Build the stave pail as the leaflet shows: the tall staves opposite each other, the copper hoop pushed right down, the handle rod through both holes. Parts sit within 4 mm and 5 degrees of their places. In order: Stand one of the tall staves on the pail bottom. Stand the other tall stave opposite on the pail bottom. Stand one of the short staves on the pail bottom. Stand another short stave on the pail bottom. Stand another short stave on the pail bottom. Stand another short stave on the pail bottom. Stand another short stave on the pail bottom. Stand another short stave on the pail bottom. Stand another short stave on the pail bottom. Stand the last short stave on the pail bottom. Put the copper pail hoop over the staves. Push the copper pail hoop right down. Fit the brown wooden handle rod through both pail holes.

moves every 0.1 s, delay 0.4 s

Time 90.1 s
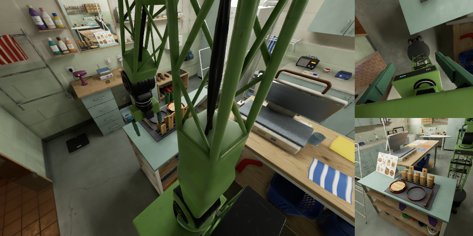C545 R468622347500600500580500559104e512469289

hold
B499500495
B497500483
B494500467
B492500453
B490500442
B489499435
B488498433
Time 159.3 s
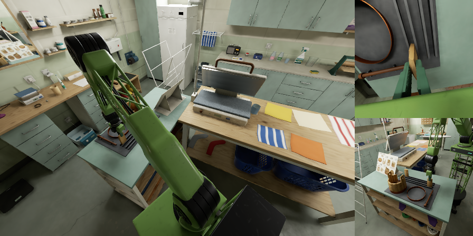C545 R386718411500600500590500456012e416546382

R504475513500485500500
R506489525500472500500
R507497531500466500500
R508496531500465500500
R510495530500464500500
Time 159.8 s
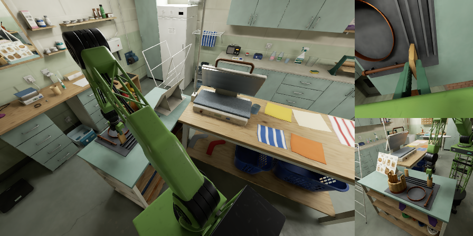C545 R387710412500600500592500460012e420540380

R509497531501464500500
R510497531501464500500
R510497531501464500500
R511498531500464500500
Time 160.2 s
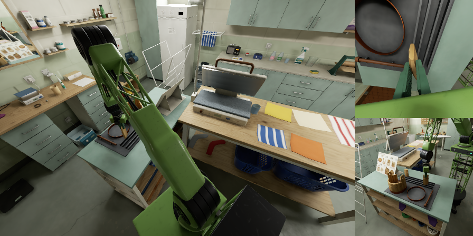C545 R390708425500600500599500511012e426541387

R510499530500464499500
R511499530501464499500
R511498530501464500500
R512498530500464500500
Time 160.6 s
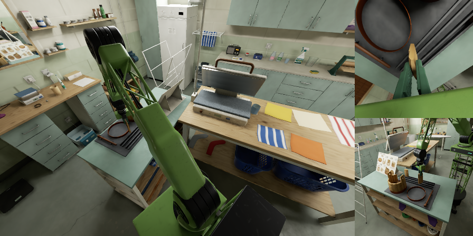C545 R395706439500600500578500562012e432544393

R511500530500464500500
R512501530500464500500
R513500530500464500500
R513499530501464500500
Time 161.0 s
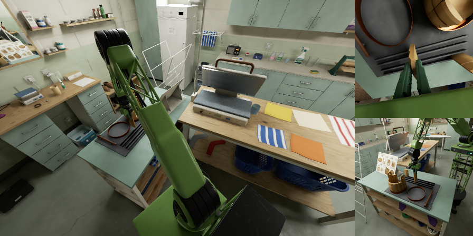C545 R400706452500600500533500594012e437547400

R511500531501464500500
R510501533500464500500
R507502534500466500500
R496502531500477500500
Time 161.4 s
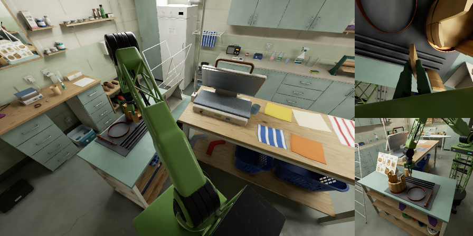C545 R406706466500600500478500597012e442551406

R486503525501490500500
R489503515501497500500
hold
R500499500
